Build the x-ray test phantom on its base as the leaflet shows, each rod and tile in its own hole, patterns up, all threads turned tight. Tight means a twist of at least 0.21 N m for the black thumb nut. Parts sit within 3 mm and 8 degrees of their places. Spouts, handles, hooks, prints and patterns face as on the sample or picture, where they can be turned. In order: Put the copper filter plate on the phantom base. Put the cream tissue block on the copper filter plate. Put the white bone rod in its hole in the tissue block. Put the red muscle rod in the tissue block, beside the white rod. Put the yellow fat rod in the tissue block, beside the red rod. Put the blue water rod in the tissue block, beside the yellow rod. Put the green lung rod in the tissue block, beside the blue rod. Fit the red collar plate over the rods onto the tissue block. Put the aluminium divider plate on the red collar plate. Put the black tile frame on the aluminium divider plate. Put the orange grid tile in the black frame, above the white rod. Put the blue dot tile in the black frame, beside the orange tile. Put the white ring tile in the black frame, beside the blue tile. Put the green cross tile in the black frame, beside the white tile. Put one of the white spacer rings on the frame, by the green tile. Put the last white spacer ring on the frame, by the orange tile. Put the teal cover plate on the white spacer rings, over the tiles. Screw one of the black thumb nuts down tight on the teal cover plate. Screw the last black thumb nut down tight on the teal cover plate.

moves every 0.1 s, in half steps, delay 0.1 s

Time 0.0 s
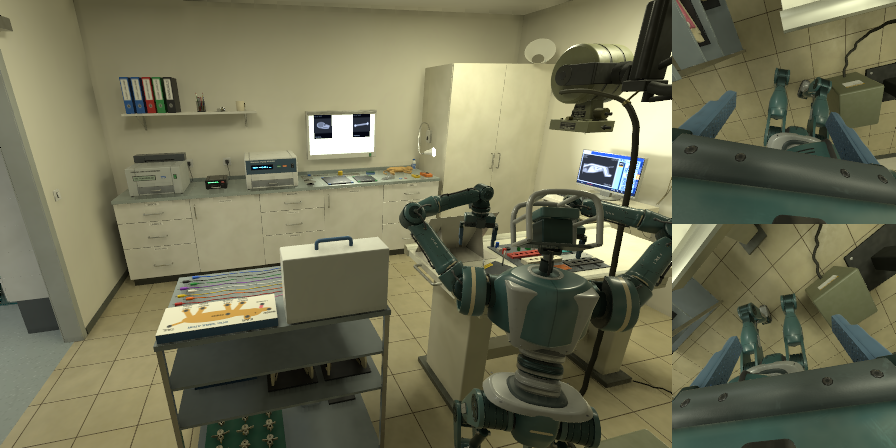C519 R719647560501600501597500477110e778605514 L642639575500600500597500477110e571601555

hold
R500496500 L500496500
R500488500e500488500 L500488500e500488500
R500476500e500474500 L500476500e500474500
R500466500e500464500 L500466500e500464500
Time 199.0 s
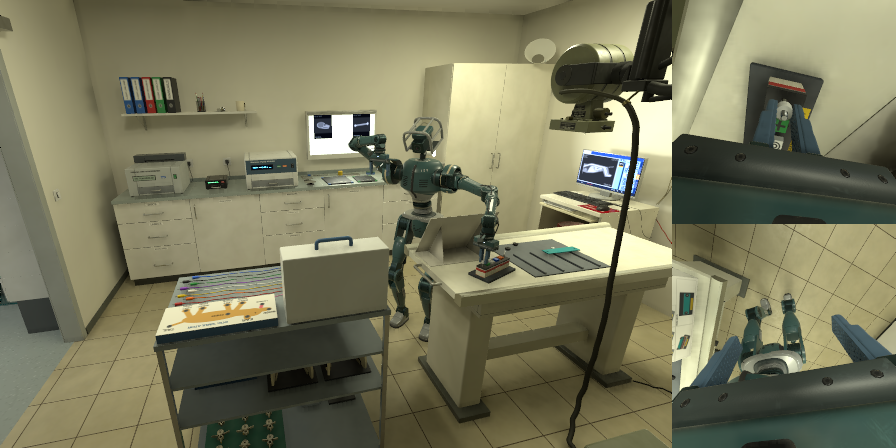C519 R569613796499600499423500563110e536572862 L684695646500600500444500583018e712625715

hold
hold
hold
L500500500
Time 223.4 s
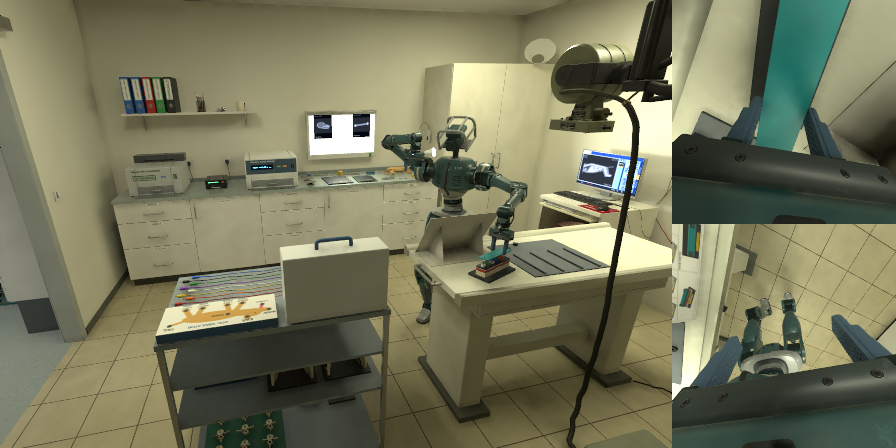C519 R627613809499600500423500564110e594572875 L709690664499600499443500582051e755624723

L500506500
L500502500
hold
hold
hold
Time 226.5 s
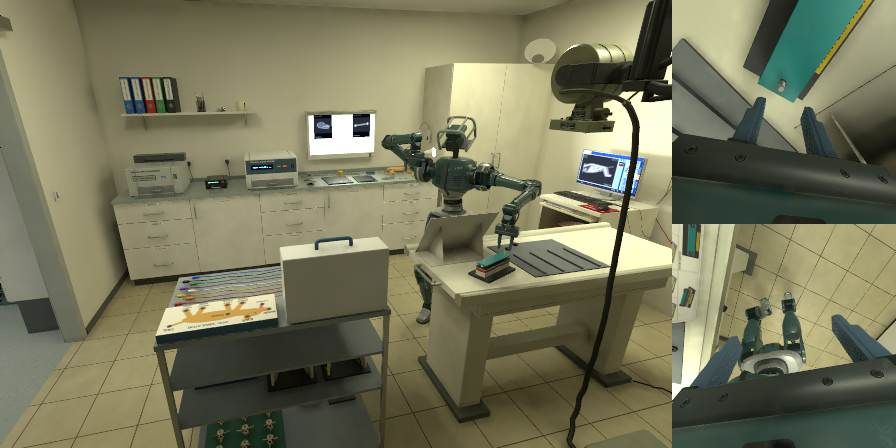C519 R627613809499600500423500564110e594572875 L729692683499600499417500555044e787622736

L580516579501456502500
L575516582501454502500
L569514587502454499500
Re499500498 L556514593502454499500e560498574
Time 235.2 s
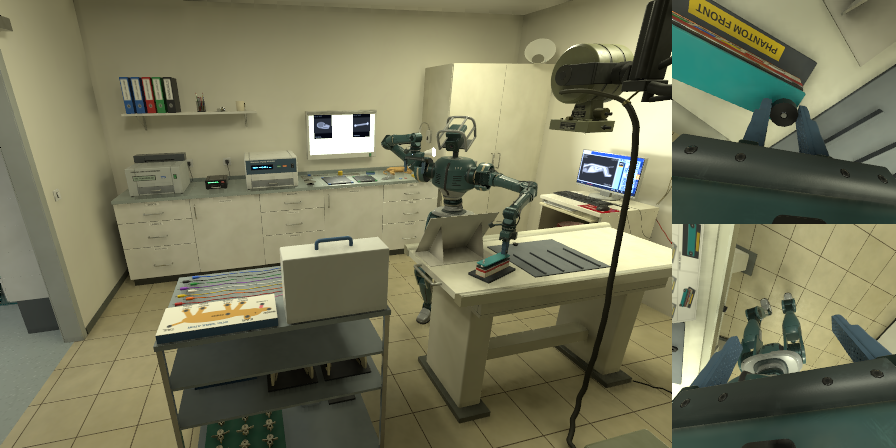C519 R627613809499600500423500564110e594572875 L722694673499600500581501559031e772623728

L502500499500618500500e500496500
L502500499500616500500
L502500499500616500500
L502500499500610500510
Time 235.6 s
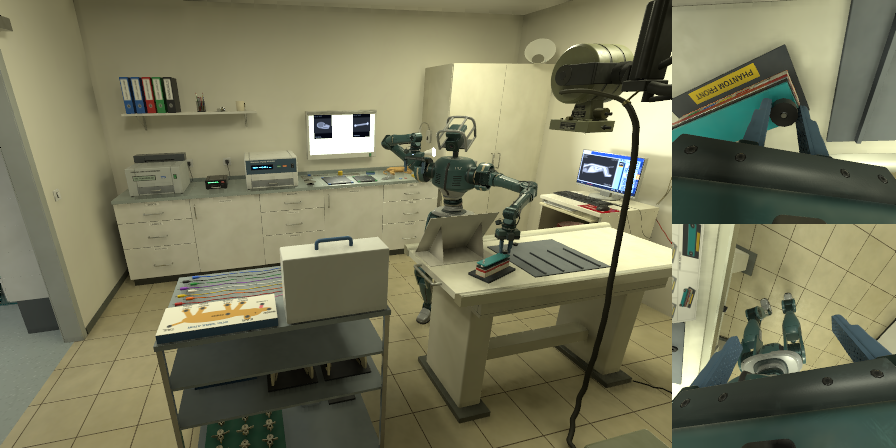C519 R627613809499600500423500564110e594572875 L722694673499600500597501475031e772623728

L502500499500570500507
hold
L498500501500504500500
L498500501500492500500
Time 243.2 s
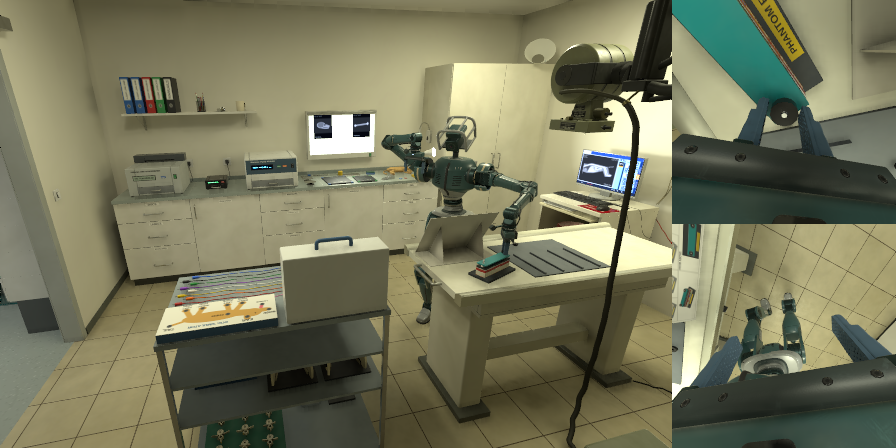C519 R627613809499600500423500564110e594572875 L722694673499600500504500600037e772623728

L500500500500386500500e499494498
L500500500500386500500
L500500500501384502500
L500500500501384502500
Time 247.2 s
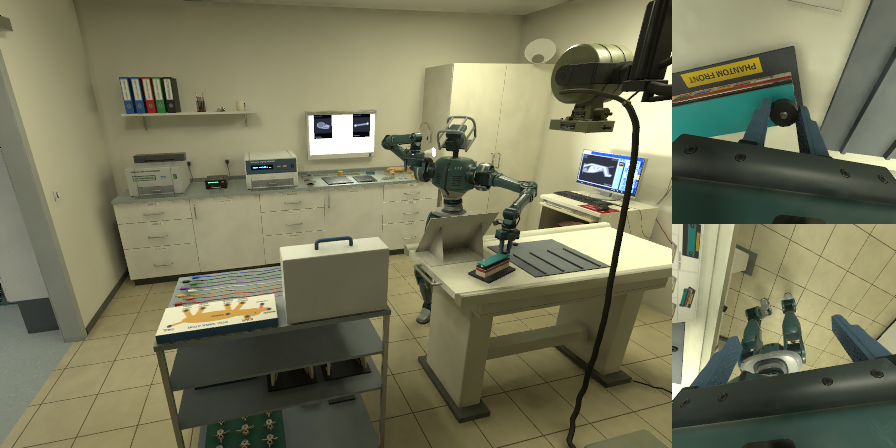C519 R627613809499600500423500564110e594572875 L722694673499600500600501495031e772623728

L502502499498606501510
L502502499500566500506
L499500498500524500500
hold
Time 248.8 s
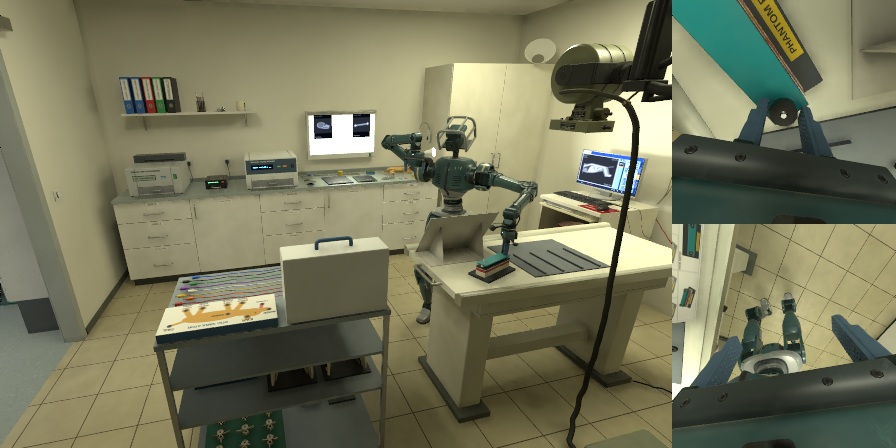C519 R627613809499600500423500564110e594572875 L722694673499600500504500600037e772624728

L500500500500386500500
L499500498500386500500
L502502499503384501500
L500500500501384502500e503496501
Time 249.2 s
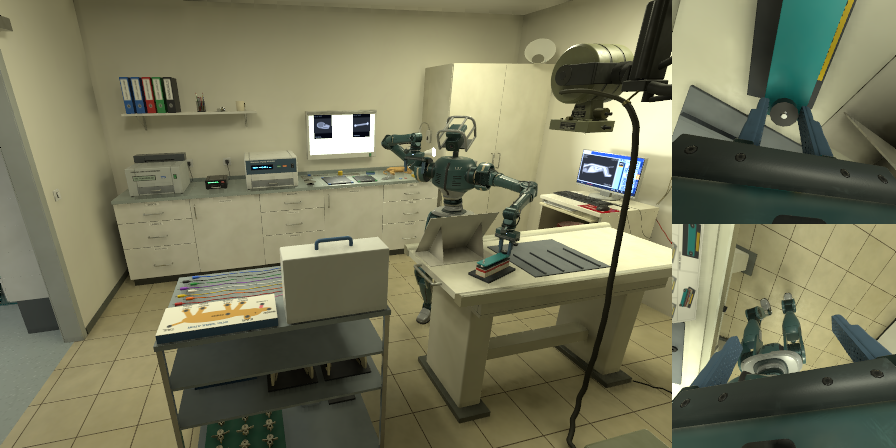C519 R627613809499600500423500564110e594572875 L722694673499600500426499567037e772623728

L500500500500386500500
L500498500500386500500
L500500500500384500500
L500500500500384500500e500494500
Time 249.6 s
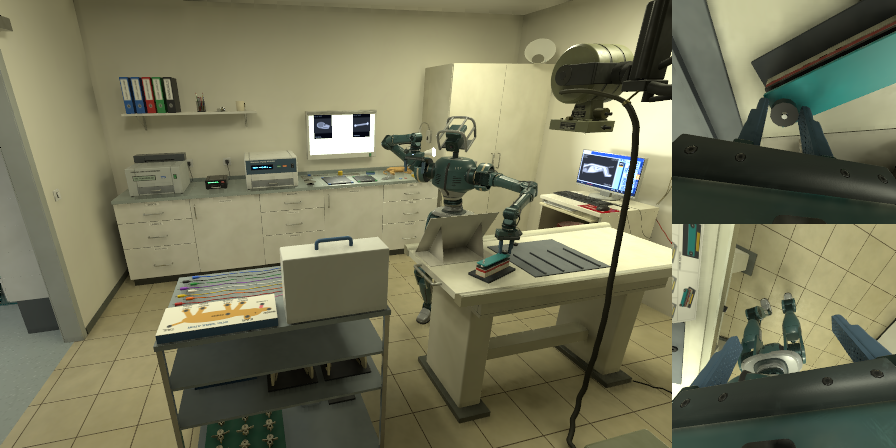C519 R627613809499600500423500564110e594572875 L722694673499600499401499486037e772623728

L500500500500386500500
L500500500500386500500
L501502502501384502500
L500500500501384502500e499496498
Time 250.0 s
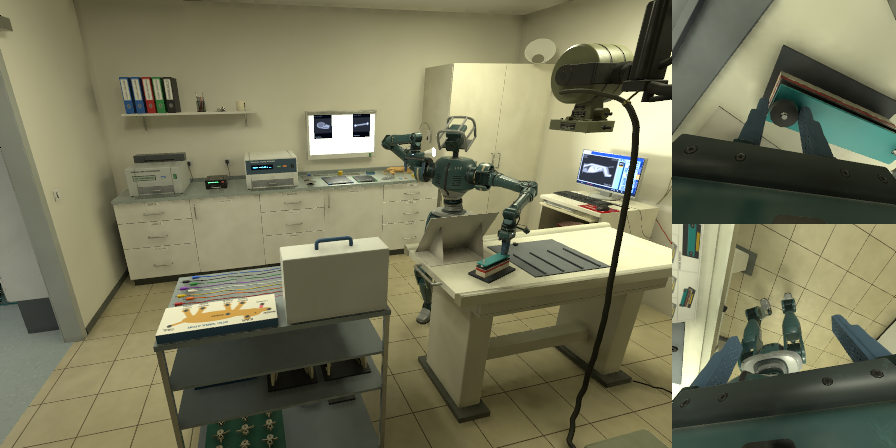C519 R627613809499600500423500564110e594572875 L723694673499600499447499415037e772623728

L500500500500392500490
L499498498500434500500
L500500500500478500500
L500500500500496500500
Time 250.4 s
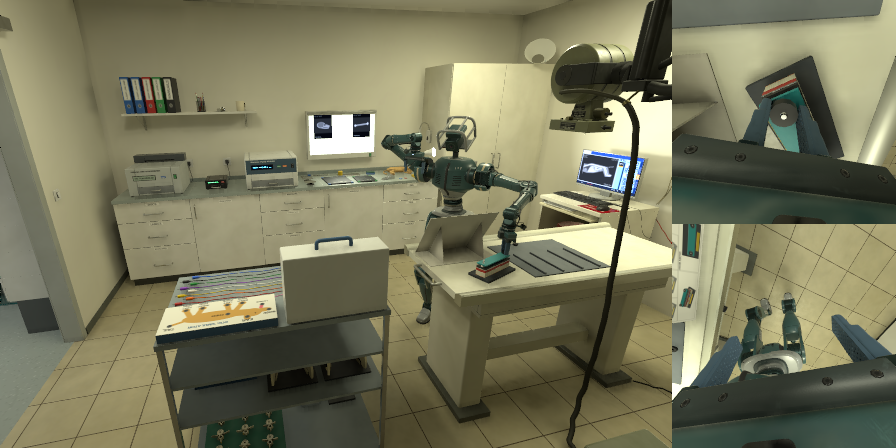C519 R627613809499600500423500564110e594572875 L723694673499600500495500400030e772622728

hold
hold
L500500500500550500500
L500500500500598500500
L500500500500614500500e500498500
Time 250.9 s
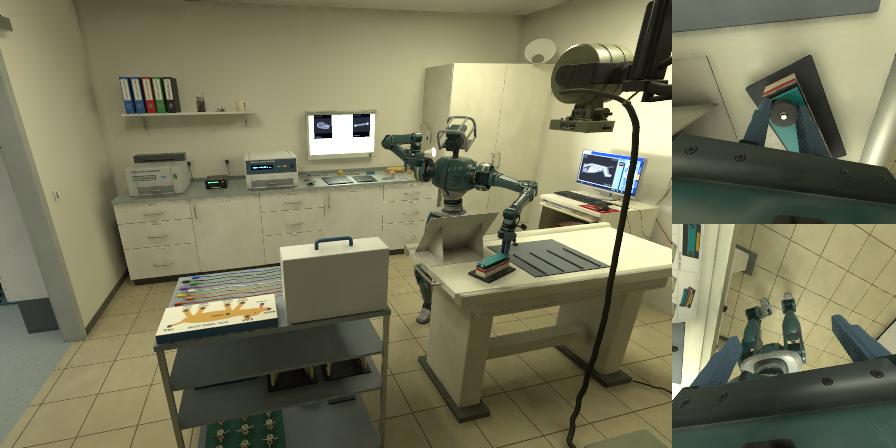C519 R627613809499600500423500564110e594572875 L723694673499600500470499404030e772623728

L500500500500614500500
L500500500500614500500
L500500500500616500500
L500500500500616500500e500496500
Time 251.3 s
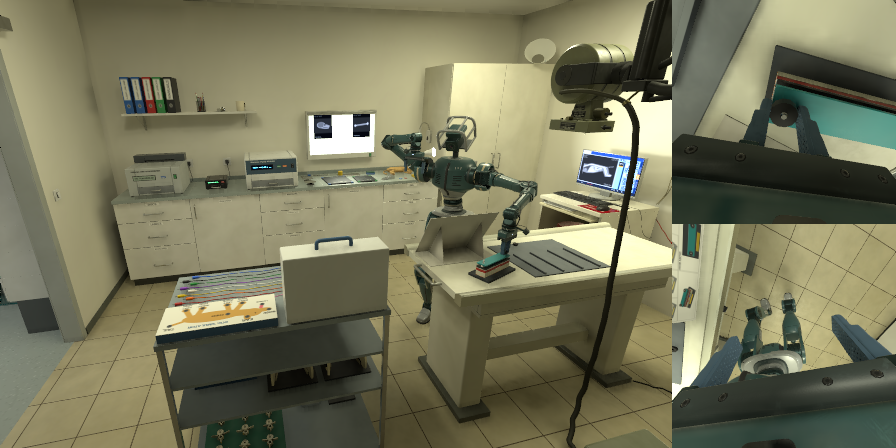C519 R627613809499600500423500564110e594572875 L722694673499600500408499460030e772623728

L501500502498614501500
L501500502498614501500
L501500502500616500500
L501500502500616500500
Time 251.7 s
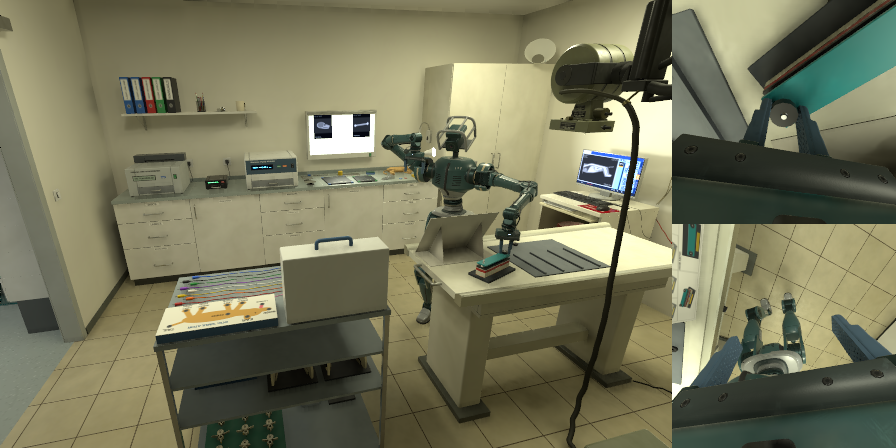C519 R627613809499600500423500564110e594572875 L722694673499600499411499545030e772623728

L503500501500616500500e499496498
L503500501499616498500
L503500501499614498500
L503500501499614498500
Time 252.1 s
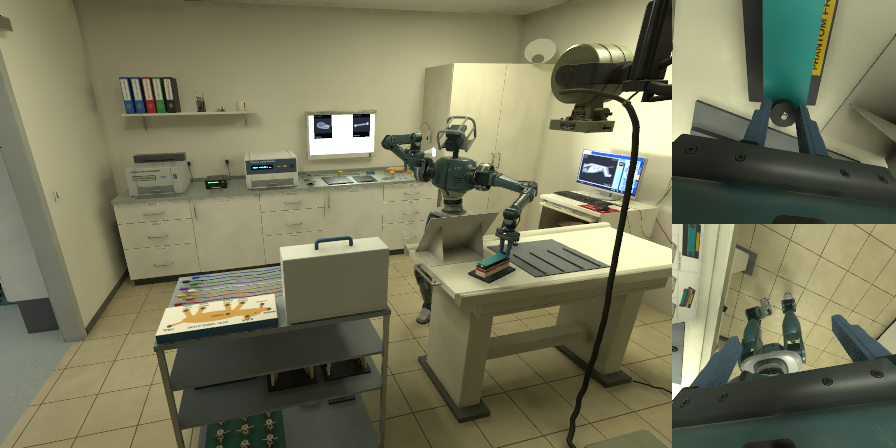C519 R627613809499600500423500564110e594572875 L722694673499600500477500597030e772623728

L503500501500616500500
L502500499500616500500e501496502
L502500499499614498500
L502500499497614499500
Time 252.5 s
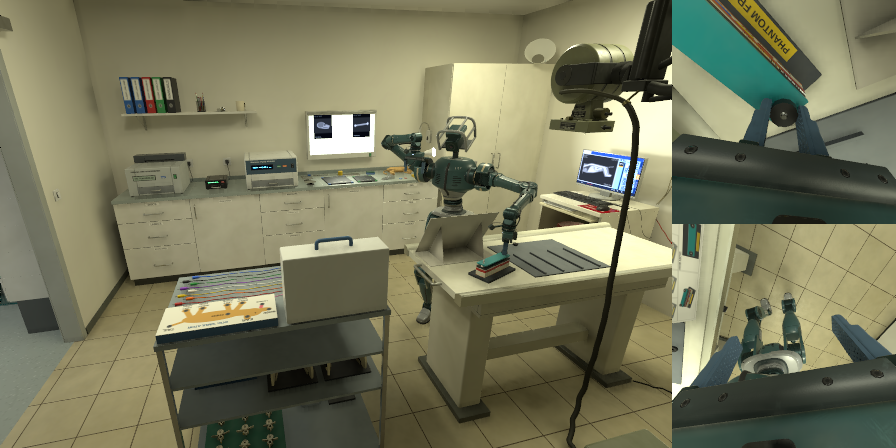C519 R627613809499600500423500564110e594572875 L722694673499600500560500580030e772623728

L502500499498616501500
L502500499500616500500e500498500
L502500499500614500500
L502500499500614500500
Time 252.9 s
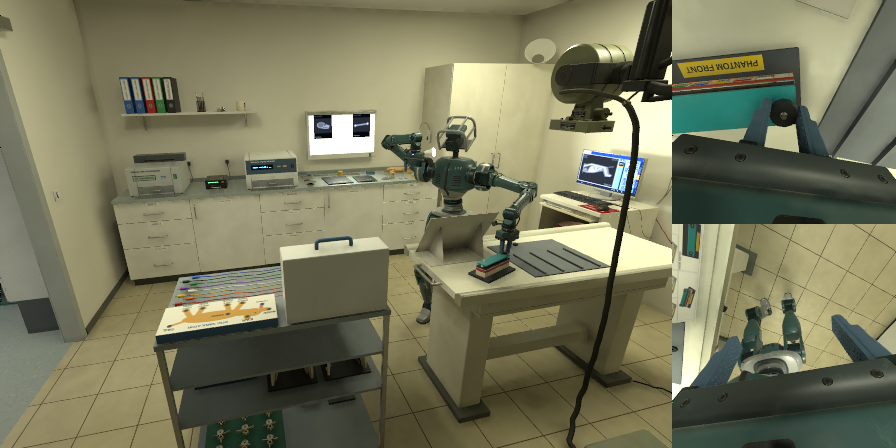C519 R627613809499600500423500564110e594572875 L722695673499600500600501506030e772623728

L502500499500608500510
L502500499500568500507
hold
hold
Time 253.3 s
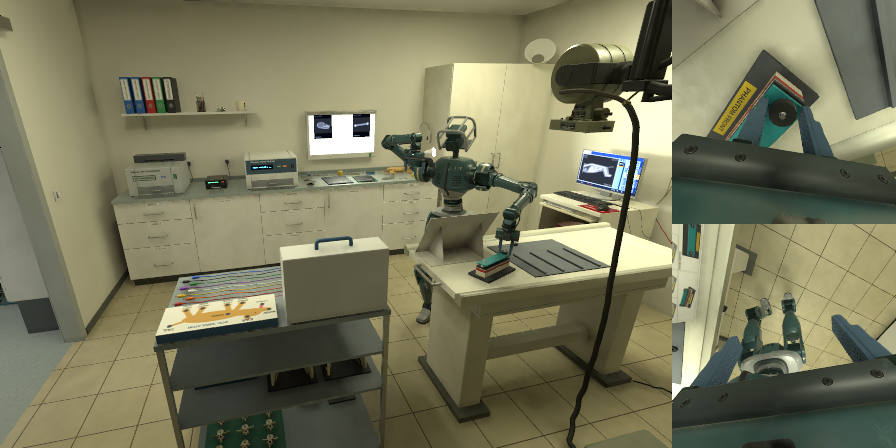C519 R627613809499600500423500564110e594572875 L723695673500600500584500446037e772624728

L498500501500492500500
L498500501500452500500e500492500
L500500500500408500500
L499500498500386500500
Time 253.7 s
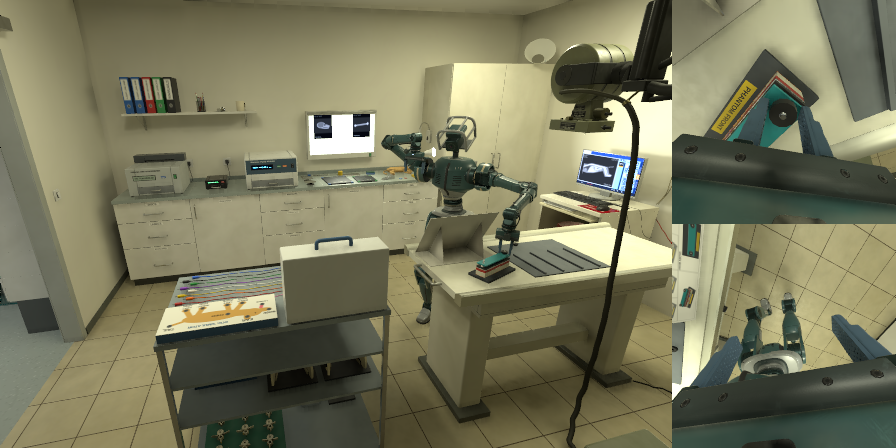C519 R627613809499600500423500564110e594572875 L723695673500600500595500469037e772623728

L500502500500382500500
L500500500500384500500e499496498
L500500500500384500500
L500498500500382500500
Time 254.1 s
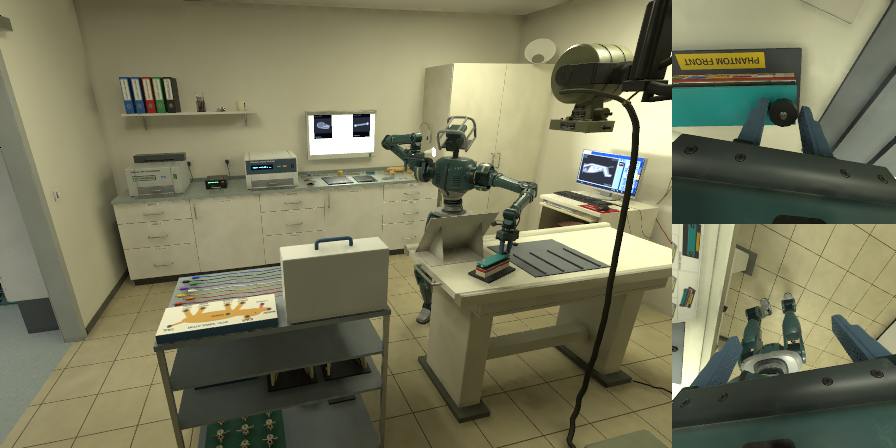C519 R627613809499600500423500564110e594572875 L723695673499600500584501554037e772623728

L500500500500382500500
L500500500500384500500e500498500
L500500500500384500500
L500500500500384500500
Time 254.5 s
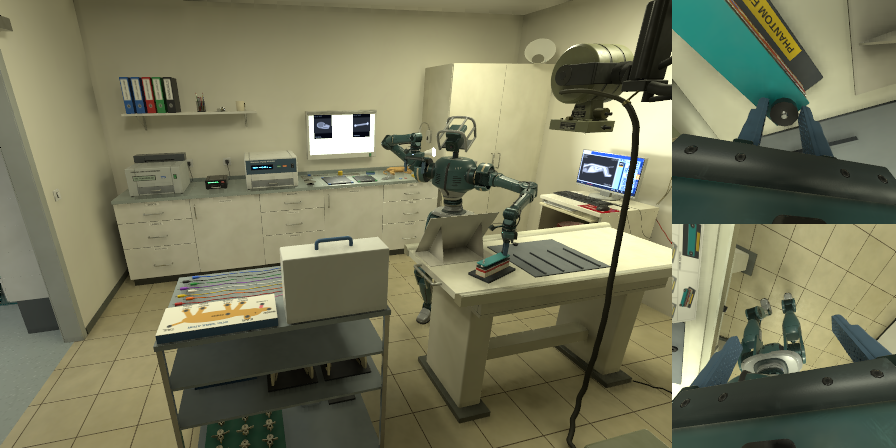C519 R627612809499600500423500564110e594572875 L723694673499600500512501599037e772623728

L500500500500384500500e499496498
L500500500501382502500
L500500500501382502500
L500500500500384500500
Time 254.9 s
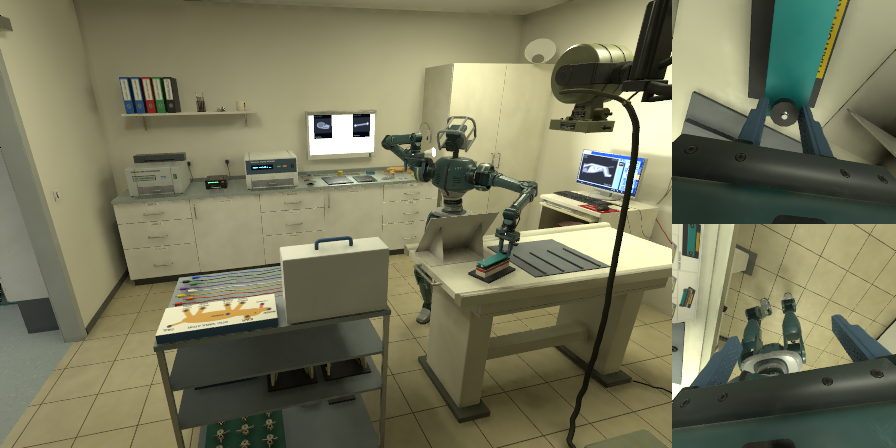C519 R627613809499600500423500564110e594572875 L722695673499600499430499572037e772623728

L500500500502384499500e497494499
L500500500502382499500
L500500500500382500500
L500500500500384500500
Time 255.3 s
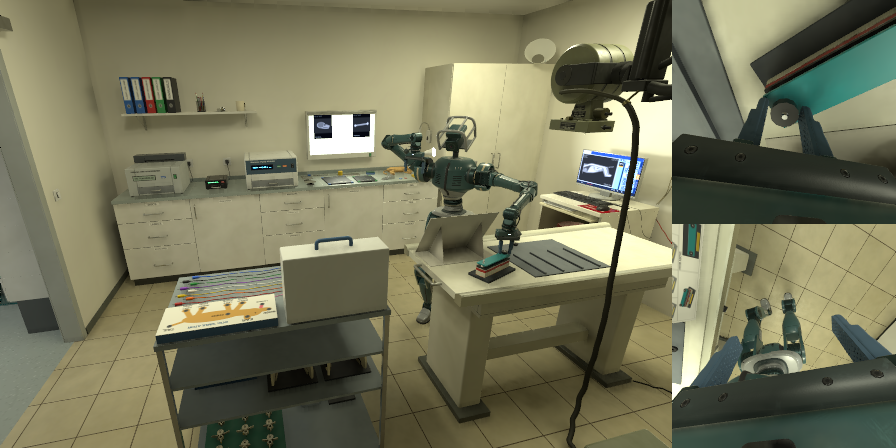C519 R627613809499600500423500564110e594572875 L723695673500600500400500491037e772623728

L500500500500384500500e500496500
L500502500500384500500
L500500500500384500500
L500500500500382500500e500496500
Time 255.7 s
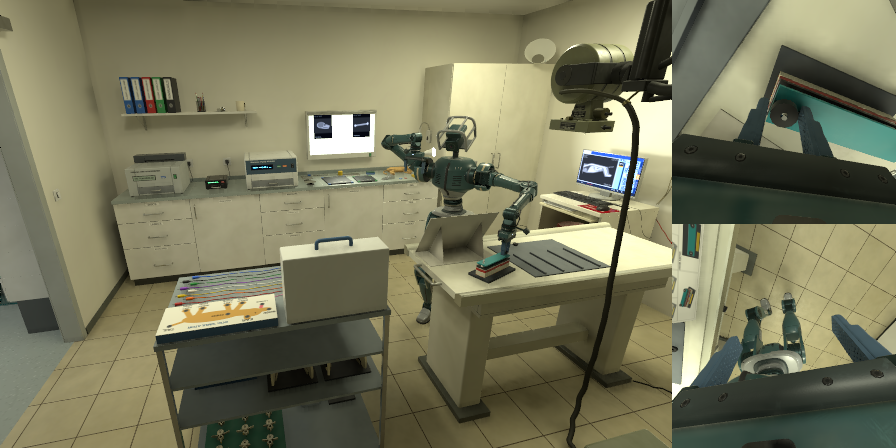C519 R627613809499600500423500564110e594572875 L723695673500600500443500418037e772623728

L500500500500382500500
L498500501500384500500
L500500500500392500483
L500500500500432500500
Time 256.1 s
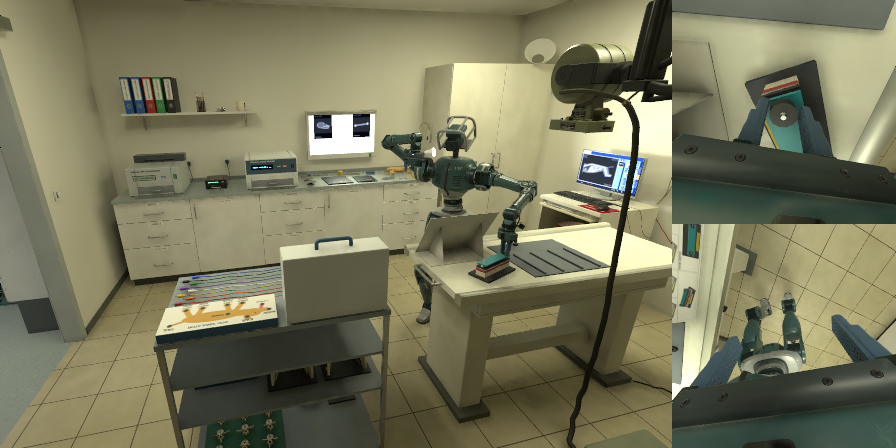C519 R627613809499600500423500564110e594572875 L722695673500600500527500404037e771623728

L500500500500476500500
hold
hold
hold
L500500500500550500500e500494500
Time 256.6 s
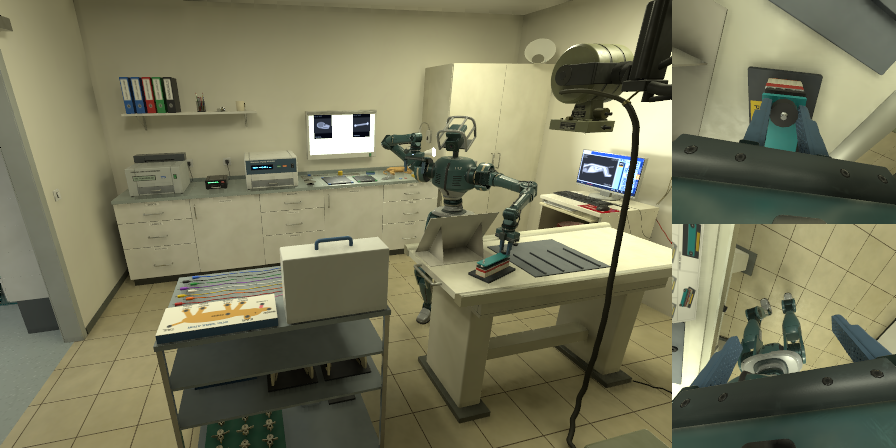C519 R627613809499600500423500564110e594572875 L722695673499600500546500411030e772623728

L500500500498598501500
L500500500498614501500
L500500500500616500500
L500500500500618500500e500498500
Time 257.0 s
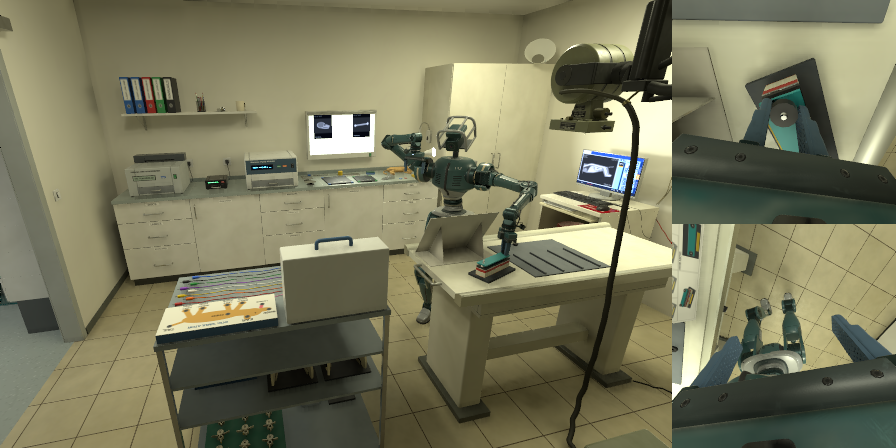C519 R627613809499600500423500564110e594572875 L722695673499600500479500402030e772623728

L500500500501618502500
L500500500501616502500
L500500500501616502500
L501500502501618502500e499496498
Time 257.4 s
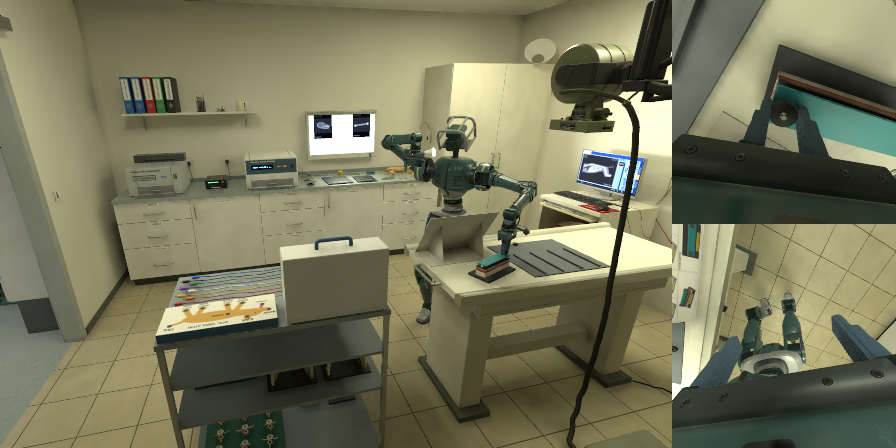C519 R627613809499600500423500564110e594572875 L722695673499600500411500454030e771623728

L501500502501618502500
L501500502501616502500
L501500502501616502500
L501500502501618502500
